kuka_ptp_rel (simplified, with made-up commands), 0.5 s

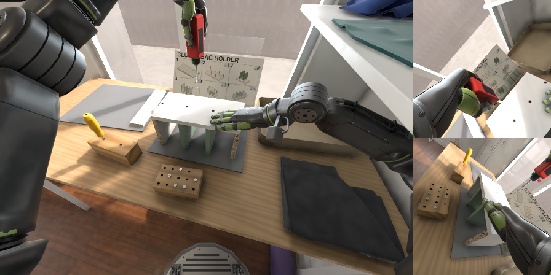R joints 71 52 -62 123 76 -65 17, 432 -98 160, 7 9 -99, 61 79 12, 29, tips 55 104 75, 26 142 99, 4 154 101, -18 145 98, -39 121 88. L joints 113 7 -77 39 93 -80 2, 634 34 385, -1 -2 -100, -83 55 0, 36, tips 19 -22 124, 20 -73 126, 3 -72 125, -13 -66 121, -27 -68 109. Torso joints 357. Base. Head 0 47. Camera 103 -1 524, 68 0 -74, 0 -100 0

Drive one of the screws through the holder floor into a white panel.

R: PTP_REL {A1 0.50, A2 0.08, A3 0.52, A4 -1.85, A5 1.62, A6 -0.17, A7 -2.06}
R: GRIP(29.8)
R: SET_middle({middle_x 0.0, middle_y -0.9, middle_z -0.1})
L: GRIP(20.6)
